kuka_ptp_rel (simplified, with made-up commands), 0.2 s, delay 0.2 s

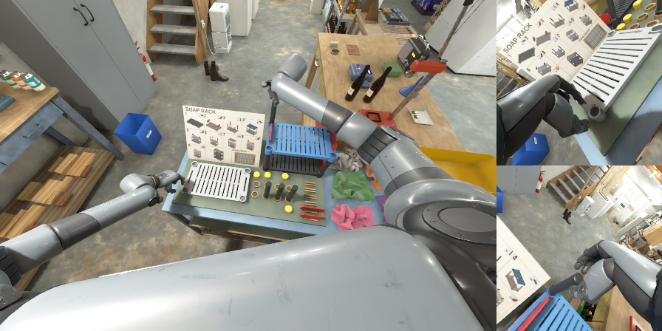R joints 47 42 -45 78 35 -62 44, 733 -235 359, 2 -3 -100, 100 -5 2, 36, tips 16 20 123, 26 72 125, 6 73 124, -13 41 60. L joints 22 60 -66 90 49 -16 8, 505 268 107, 0 0 -100, -78 62 0, 19, tips 16 -22 123, 26 -71 125, 6 -44 75, -13 -40 66. Torso joints 917. Base. Head -10 59. Camera 118 -11 856, 51 -9 -86, -17 -99 0

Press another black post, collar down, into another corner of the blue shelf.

R: PTP_REL {A1 -3.10, A2 2.52, A3 0.50, A4 7.69, A5 -0.36, A6 -2.21, A7 1.87}
R: GRIP(48.5)
L: PTP_REL {A1 -0.03, A2 -0.01, A3 -0.01, A4 -0.03, A5 0.00, A6 0.06, A7 -0.02}
L: GRIP(19.0)
